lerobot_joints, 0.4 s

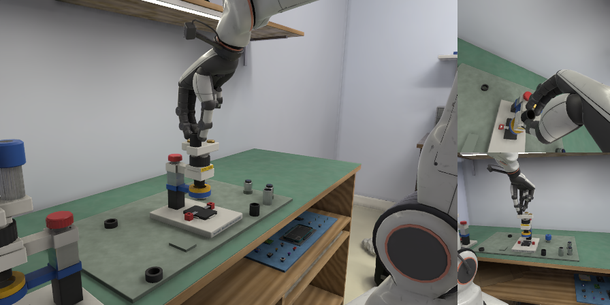R joints -10 -16 112 -20 54 -3, 543 91 248, 2 2 -100, 100 3 2, 19, tips 20 47 176, 34 88 178, 9 85 177, -14 61 80, -31 59 73. Torso joints 328. Base. Camera -117 462 359, 80 -56 -21, -57 -82 1
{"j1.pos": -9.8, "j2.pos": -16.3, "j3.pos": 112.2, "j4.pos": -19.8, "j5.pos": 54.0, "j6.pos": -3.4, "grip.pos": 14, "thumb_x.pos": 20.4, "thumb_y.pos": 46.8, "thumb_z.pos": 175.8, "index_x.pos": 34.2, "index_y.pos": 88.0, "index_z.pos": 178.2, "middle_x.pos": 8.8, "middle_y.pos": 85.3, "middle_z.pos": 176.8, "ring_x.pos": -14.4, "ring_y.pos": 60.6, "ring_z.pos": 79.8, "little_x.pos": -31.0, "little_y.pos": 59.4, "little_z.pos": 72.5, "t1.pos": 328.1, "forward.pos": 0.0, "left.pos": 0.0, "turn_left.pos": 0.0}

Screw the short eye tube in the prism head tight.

{"j1.pos": -20.0, "j2.pos": -13.5, "j3.pos": 109.6, "j4.pos": -48.9, "j5.pos": 68.3, "j6.pos": 37.2, "grip.pos": 3, "thumb_x.pos": 22.5, "thumb_y.pos": 53.8, "thumb_z.pos": 174.2, "index_x.pos": 32.9, "index_y.pos": 80.9, "index_z.pos": 176.2, "middle_x.pos": 8.7, "middle_y.pos": 83.7, "middle_z.pos": 175.9, "ring_x.pos": -14.6, "ring_y.pos": 60.8, "ring_z.pos": 79.5, "little_x.pos": -30.3, "little_y.pos": 59.0, "little_z.pos": 73.0, "t1.pos": 328.1, "forward.pos": -0.1, "left.pos": 0.0, "turn_left.pos": 0.0}
